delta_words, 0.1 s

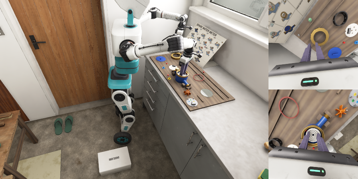R 397 732 996, 0 100 0, -68 0 -74, 32. L 433 695 1406, 0 100 0, -37 0 -93, 20. Base. Camera 1719, 1 67 74, 100 -2 0

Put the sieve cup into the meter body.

R down 11 open 3 L right 0 B500500500
